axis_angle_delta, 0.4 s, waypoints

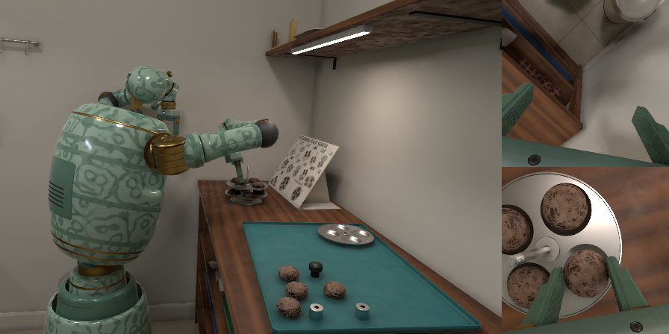R 548 -112 107, 20 -18 -96, -65 -76 1, 46. L 445 263 240, 0 0 -100, 0 100 0, 110. Base. Camera -511 -1144 450, 72 67 -19, 69 -72 6

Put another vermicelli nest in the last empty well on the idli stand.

right position: 0.1 0.1 -1.5; gripper: 5.6
left position: 0.0 0.0 0.0
